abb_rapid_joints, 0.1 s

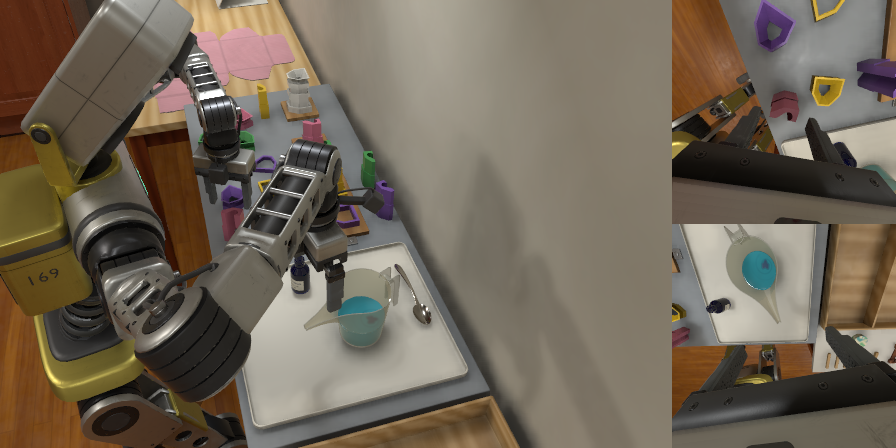R joints -4 123 27 127 -51 86 -135, 295 -276 1122, 0 0 -100, 0 -100 0, 110. L joints 88 39 -85 135 92 -94 -34, 282 106 975, 0 0 -100, 77 -64 0, 63. Torso joints 415. Base. Camera 45 -815 1806, 33 63 -70, 89 -46 1
T_ROB_R: MoveAbsJ [-3.8,122.8,27.2,126.9,-51.0,86.3,-135.3], vmax, fine, tool0;
T_ROB_R: g_MoveTo 110.0;
T_ROB_L: MoveAbsJ [88.1,38.9,-84.5,135.2,92.2,-93.9,-33.6], vmax, fine, tool0;
T_ROB_L: g_MoveTo 63.5;
Set_torso [415.2];
Set_base [0.0,0.0,0.0];

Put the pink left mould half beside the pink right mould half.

T_ROB_L: MoveAbsJ [87.3,38.9,-85.2,135.0,90.9,-93.5,-33.8], vmax, fine, tool0;
Set_base [-0.1,0.0,0.0];
